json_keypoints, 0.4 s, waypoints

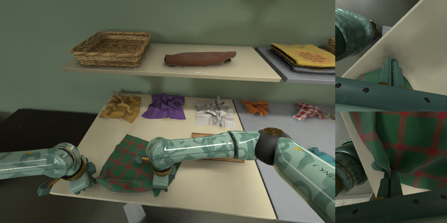R 288 43 845, -12 0 -99, 99 1 -12, 2. L 267 321 842, 1 0 -100, 82 57 1, 2. Base. Head 6 46. Camera 135 8 1407, 69 7 -72, 10 -100 0
{"right": {"points": [302.7, 43.3, 963.7, 276.9, 43.2, 846.0, 298.9, 43.5, 843.3]}, "left": {"points": [265.3, 321.7, 961.7, 275.9, 327.9, 841.8, 257.6, 315.1, 841.6]}, "base": [0.0, 0.0, 0.000], "head": [0.098, 0.800]}

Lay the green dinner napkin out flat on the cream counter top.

{"right": {"points": [302.9, 42.9, 961.7, 271.9, 43.1, 844.7, 303.8, 43.6, 840.6]}, "left": {"points": [263.4, 321.6, 959.7, 275.0, 328.5, 839.8, 254.5, 314.1, 839.6]}, "base": [0.2, 0.3, 0.000]}
